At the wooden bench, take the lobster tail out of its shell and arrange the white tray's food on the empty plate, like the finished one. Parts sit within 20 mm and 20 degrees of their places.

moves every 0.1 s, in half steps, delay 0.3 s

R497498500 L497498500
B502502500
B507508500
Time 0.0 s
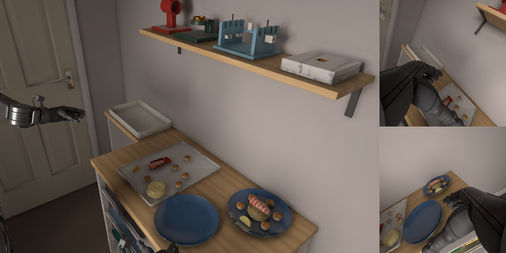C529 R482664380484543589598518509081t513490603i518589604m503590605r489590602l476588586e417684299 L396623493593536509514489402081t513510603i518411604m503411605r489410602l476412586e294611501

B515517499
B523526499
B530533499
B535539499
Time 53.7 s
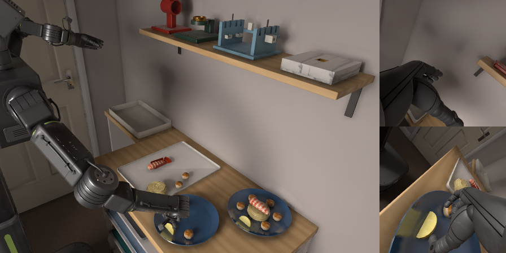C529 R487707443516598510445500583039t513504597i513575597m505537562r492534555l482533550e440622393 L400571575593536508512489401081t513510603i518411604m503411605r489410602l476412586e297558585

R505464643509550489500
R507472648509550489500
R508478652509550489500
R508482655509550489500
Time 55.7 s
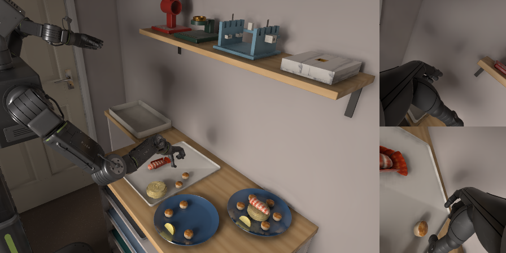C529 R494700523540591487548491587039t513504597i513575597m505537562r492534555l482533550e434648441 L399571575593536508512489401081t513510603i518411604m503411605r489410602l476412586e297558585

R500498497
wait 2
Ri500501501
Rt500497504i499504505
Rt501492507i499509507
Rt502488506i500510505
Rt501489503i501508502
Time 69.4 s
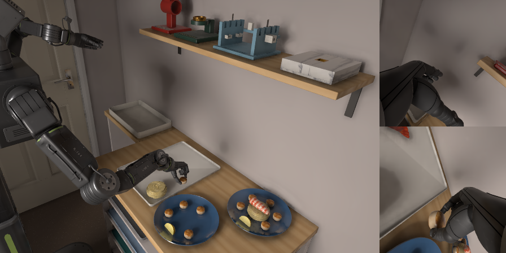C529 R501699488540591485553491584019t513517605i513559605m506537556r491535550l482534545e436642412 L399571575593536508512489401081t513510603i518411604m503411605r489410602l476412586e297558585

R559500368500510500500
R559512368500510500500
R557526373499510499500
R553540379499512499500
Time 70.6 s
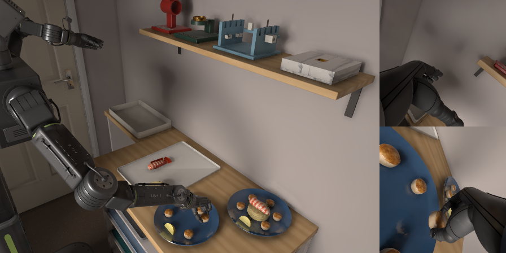C529 R522707445537591480563491577019t513517605i513559605m506537556r491535550l482534545e438631399 L400571575593536508512489401081t513510603i518411604m503411605r489410602l476412586e297558585

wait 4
R496512501
R496526501499502499500
R496538501
R496540501
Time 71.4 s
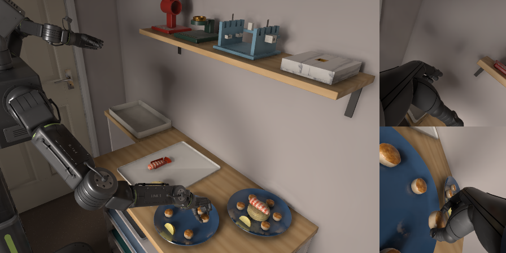C529 R521707445537591480563491577019t513517605i513559605m506537556r491535550l482534545e438631399 L399571575593536508512489401081t513510603i518411604m503411605r489410602l476412586e297558585

R497536500
R496530501t501505499i500496499
R496518498t500502500i500499500
R497510500t500499500i500501500
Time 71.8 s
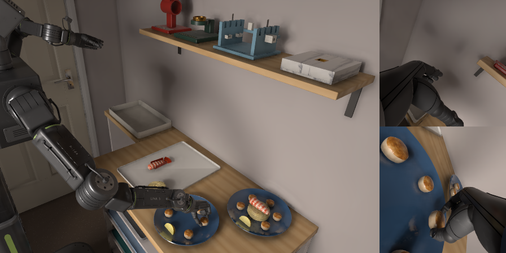C529 R521713445537591479563491577019t513517605i513559605m506537556r491535550l482534545e437635403 L399571575593536508513489401081t513510603i518411604m503411605r489410602l476412586e297558585

Rt500498500
Rt500498500i500502500
Rt500498500i500502500
Rt500496500i500505500m500500501r500500501l500500501
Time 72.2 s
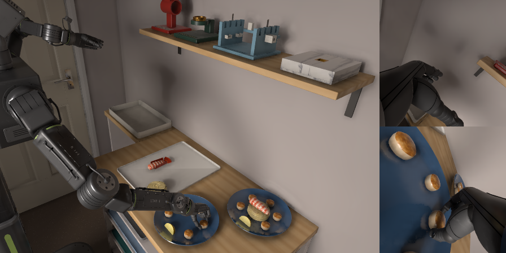C529 R521716445537590479563492577021t513515605i513561605m506537556r491535550l482534545e437636405 L399571575593536508512489401081t513510603i518411604m503411605r489410602l476412586e297558585

Rt500497500i500505500m500500504r500499502
Rm500500505r500498503
Rl500500501
Ri500501500m500500503r500500502l500500501
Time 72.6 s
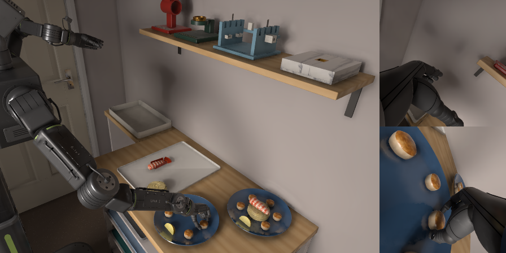C529 R521716445537590479563492577026t513512605i513565605m506537557r491534551l482534546e437636405 L399571575593536508512489401081t513510603i518411604m503411605r489410602l476412586e297558585

Rr500500502l500500501
Rl500500501
Rl500500501
Rr500501501
Rr500501501l501499502
hold
R497494500l500499501
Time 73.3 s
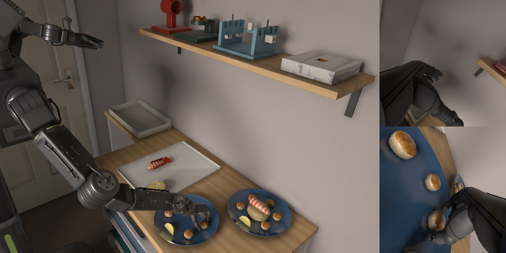C529 R521716445537590479563492577028t513511605i513567605m506537562r491534555l482534549e437636405 L399571575593536508512489401081t513510603i518411604m503411605r489410602l476412586e297558585

R497472500l500499501
R493446504501502501500
R475418520507510507500
R450404540512518513500
R425410563517526519500
R408424577522532521500
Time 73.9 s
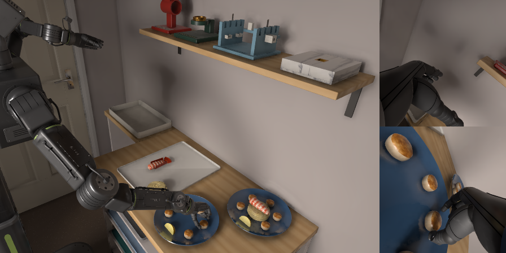C529 R521712445537591479564492576028t513511605i513567605m506537562r491534555l482533550e437634401 L400571575593536508512489401081t513510603i518411604m503411605r489410602l476412586e297558585

R396444588523534522500e474518489
R390458594524534521500e471532504
R387472596526534520500
R385482596527534518500
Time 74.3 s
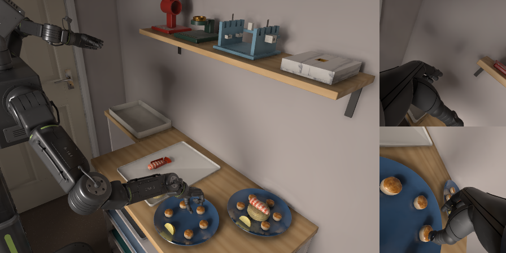C529 R509699455525595484575492566028t513511605i513567605m506537562r491534555l482533550e433633395 L399571575593536508513489401081t513510603i518411604m503411605r489410602l476412586e297558585

R383492597527534518500
R385498596529534517500
R387506596530536516500
R393514591530536513500
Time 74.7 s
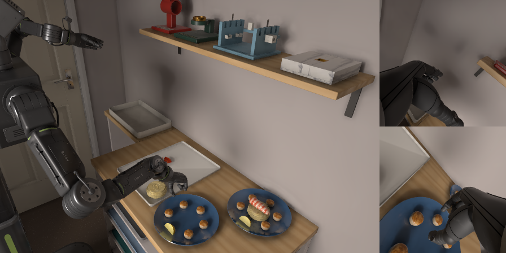C529 R492694471512599494586492550028t513511605i513567605m506537562r491534555l482533550e427641398 L399571575593536508513489401081t513510603i518411604m503411605r489410602l476412586e298558585

R411524578531536510500
R432530559528532510500
R458526538519522507500
Re479512516
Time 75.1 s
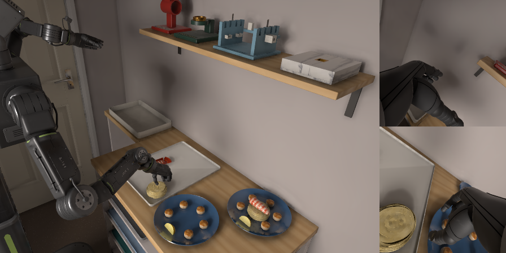C529 R474696486504600508595493531028t513511605i513567605m506537562r491534555l482533550e415653407 L399571575593536508513489401081t513510603i518411604m503411605r489410602l476412586e298558585

hold
hold
hold
hold
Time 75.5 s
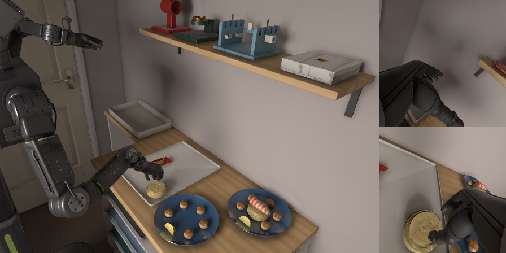C529 R467699493502598518598494519028t513511605i513567605m506537562r491534555l482533550e410657411 L399571575593536508513489401081t513510603i518411604m503411605r489410602l476412586e298558585

hold
hold
hold
R500500497
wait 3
Ri500501500
Rt499495501i500507500m499501505r500500501
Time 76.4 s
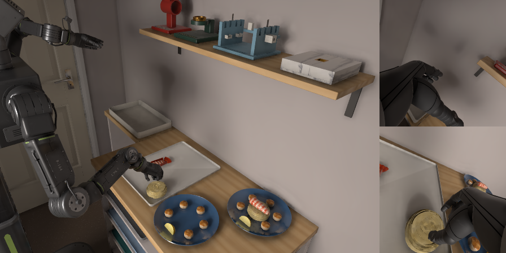C529 R467700492502598518598494519028t513511605i513567605m506537562r491534555l482533550e410657411 L399571575593536508512489401081t513510603i518411604m503411605r489410602l476412586e298558585

Rt499481499i501522496m498509519r500501513l501499503
Rt500468492i503530492m498538534r498521536l499506525
Rt500466486i505534486m498566525r497556538l495535538
Rt499475486i504524487m498565508r496575518l491567520
Rt500487490m501541494r500558498l491564498
Rl496540483
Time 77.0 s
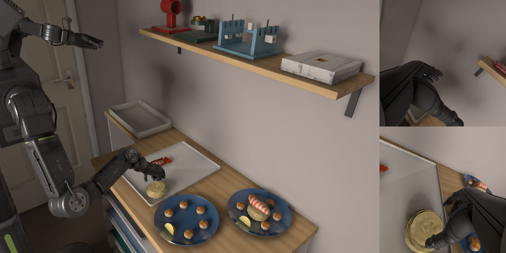C529 R467700492502598518598494519073t512488602i514592600m503556591r490541581l483533565e410657411 L399571575593536508512489401081t513510603i518411604m503411605r489410602l476412586e298558585

Rt501498497i500501499r502509495l500515487
R499502499t500502502i500498502m501498502r501497503l504499501
R500526503t500504504i500495504m500496504r500495504l503496504
R501554510501500499500t500504504m500495504r500494504l502496504
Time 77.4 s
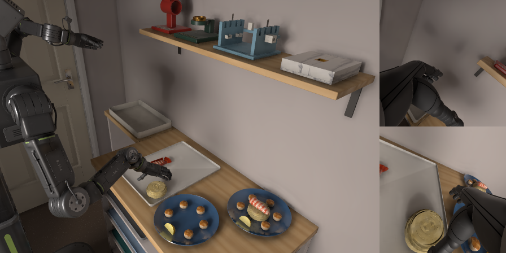C529 R467700492502598518598494519081t512469590i518610589m503610591r489609589l472602574e410657411 L399571575593536508512489401081t513510603i518411604m503411605r489410602l476412586e298558585

R502578514t500504503i500496503m500495504r500495503l501498502
R502588517i500496503m500495504r500495504l501497503
R501578513t500502502i500497503m500495504r500496503l500497503
R501560510t500503502i500497503m500495504r500495503l500496504
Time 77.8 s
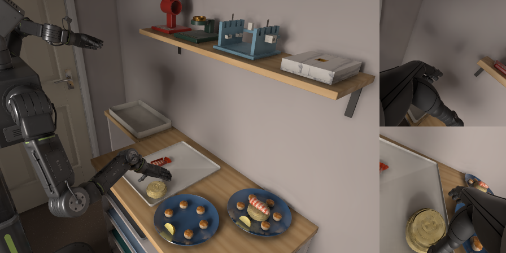C529 R467705493502598518598494519081t512473593i517606593m503606595r490605593l476599577e409658414 L399571575593536508512489401081t513510603i518411604m503411605r489410602l476412586e298558585

R500538506t500503502i500496503m500494503r500495503l500495504
Rt500504502i500495503m500494503r500495503
Rt500504502i500494503m500494503r500496503l500496503
R499500499t500504503i500495503m500496503r500496503l500496503
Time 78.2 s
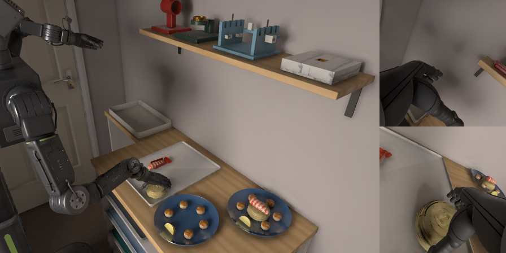C529 R468717496503598519598494519081t513476596i517602596m503600600r490599597l476595580e407660418 L399571575593536508513489401081t513510603i518411604m503411605r489410602l476412586e298558585

R499496499t500504503m500496503r500495503l500495503
Rt500503502i500497502m500495502r500494502l500495503
R499494499t500503502i500497503m500494502r500494501
Rt500504502i500496502m500499500r500495500l500499501
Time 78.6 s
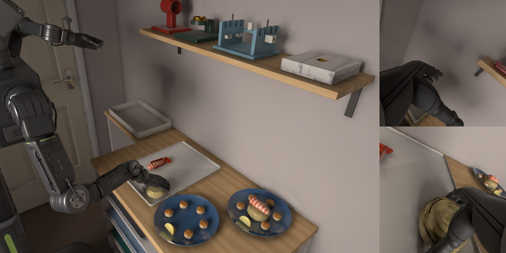C529 R468718496503598519598494519081t513481599i517595600m503594603r490594601l476590584e407660419 L399571575593536508512489401081t513510603i518411604m503411605r489410602l476412586e298558585

Rt500506503i500495503r500495500
Rt500502500i500494502r500499500
Rt500501500r500500501l500498501
Rt500506502i500499500m500499500r500498501l500499501
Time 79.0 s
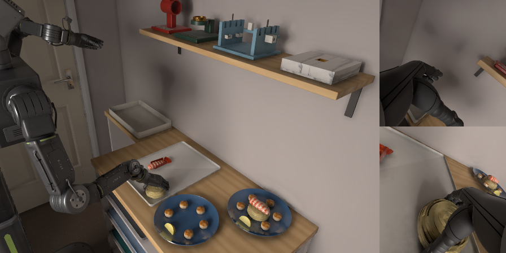C529 R468718496503598519598494519081t513484601i517591603m503590605r490588602l476586587e407660419 L399571575593536508512489401081t513510603i518411604m503411605r489410602l476412586e298558585

Rt500514505i500498501m500497501r500497501
Rt500523505i500494502m500495501r500498500
Rt500524505i500490503m500494501r500497501
Rr501496501
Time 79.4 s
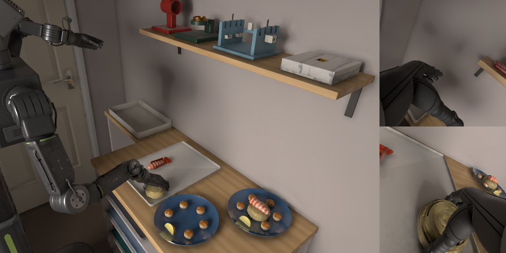C529 R468718496503598519598494519081t513486602i517588604m503590605r489588602l476585587e407660419 L399571575593536508512489401081t513510603i518411604m503411605r489410602l476412586e298558585

R501500499t500522505
R501494499t499518503i499488503m500493501r501495501
R500486497r501494501
R499478499
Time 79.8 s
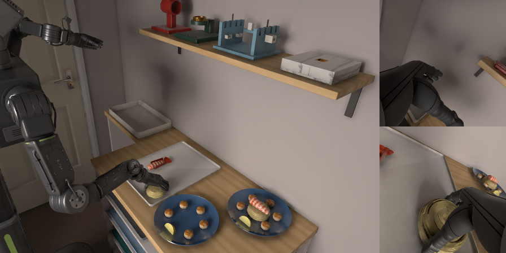C529 R468717496502598519598494519081t514491604i518589604m503590605r489589602l476584588e407660419 L399571575593536508512489401081t513510603i518411604m503411605r489410602l476412586e298558585

R500468497e512496489
R503448492e516492482
R514428482e524486473
R532416461500502500500t498517503e530476459
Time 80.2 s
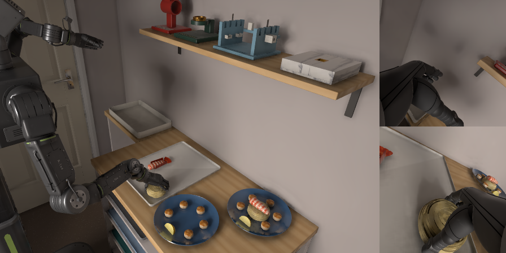C529 R468715496503598519598494519081t514491604i517588604m503589605r489588602l476584588e407660418 L399571575593536508512489401081t513510603i518411604m503411605r489410602l476412586e298558585

R549416437e538466447
R565430417500504500500e542458436
R576446405e543452431
R583466395500504500500e540448434
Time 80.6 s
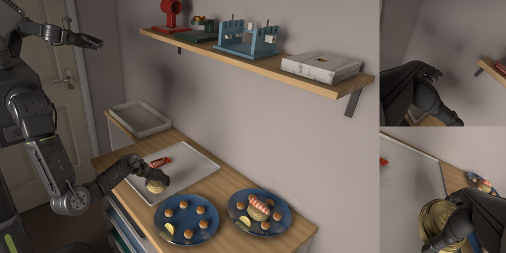C529 R471705493503598519598494518081t513491604i517588605m503589605r489588602l476584588e411657412 L399571575593536508512489401081t513510603i518411604m503411605r489410602l476412586e297558585

R586480393e537448440
R588496391499504499500e534450448
R586510393
R583528395499504499500
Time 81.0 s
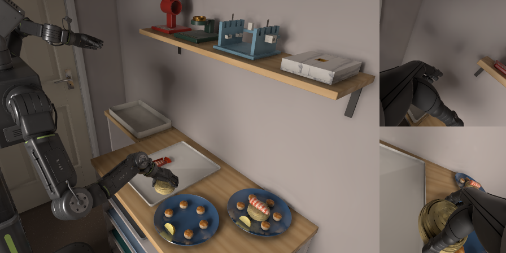C529 R483697478503598519598494516081t513491603i517587605m503589605r489587602l476584588e418649401 L399571575593536508512489401081t513510603i518411604m503411605r489410602l476412586e297558585

R576542405499504499500
R558552426
R539552451499504499500
R520538474
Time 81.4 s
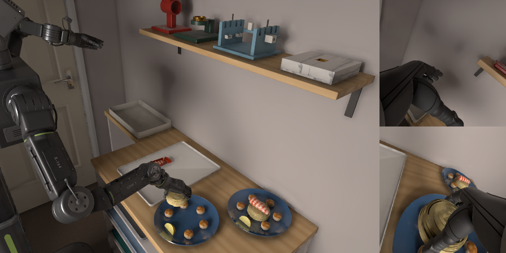C529 R497700462503598518599494515081t513491603i517587605m503589605r489587602l476584588e422643395 L399571575593536508512489401081t513510603i518411604m503411605r489410602l476412586e297558585

hold
R499506496
Rt499517503i500491502m501495501r501494501
hold
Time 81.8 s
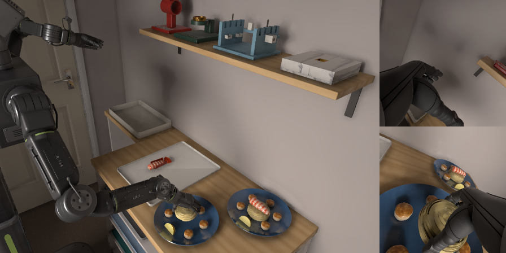C529 R503707454504598518599494513081t513491603i517587605m503589605r489587602l476584588e423643397 L400571575593536508512489401081t513510603i518411604m503411605r489410602l476412586e297558585

hold
R499520501
R497542503500498500500
R496552501
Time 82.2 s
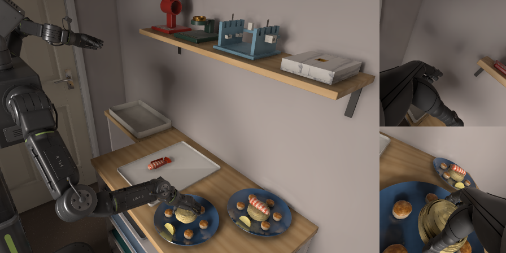C529 R503708453504598518599494513081t513491603i518587605m504589605r489587602l476584588e423643397 L399571575593536508512489401081t513510603i518411604m503411605r489410602l476412586e297558585

R496548501t499512502i499494501m500496500r500495501
R497530500t500504501i500498501m500499500r500498500l500501500
R497516500t500499500i500501500m500501500r500501500
Rt500499500i500501500m500502500r500502500
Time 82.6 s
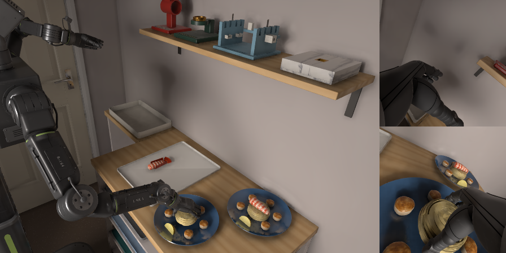C529 R503714454504598518599494514081t513490603i518587605m504589605r490587602l476584588e423645400 L399571575593536508513489401081t513510603i518411604m503411605r489410602l476412586e298558585

Rt500499500i500501500m500502499r500502500l500502499
Ri500501499m500503498r500503500l500502499
Rt500497499i500505498m500505497r500505498l500505497
Rt500494496i500509495m500507496r500507497l501504497
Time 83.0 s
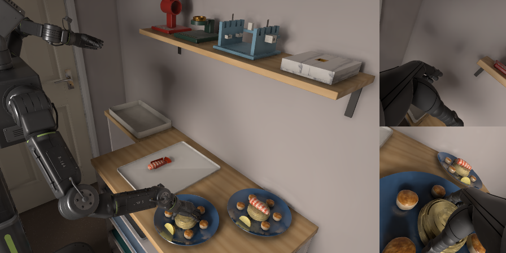C529 R503717454504598518599494514081t512487602i518589604m504590605r489589602l476585588e422646401 L399571575593536508512489401081t513510603i518411604m503411605r489410602l476412586e297558585

Rt500494496i500509494m500505497r500505497l501504497
R499500499501500501500t500497497i500503497m500501499l500503498
Rt500501500m500498501l499504497
Rt501503501m500498501
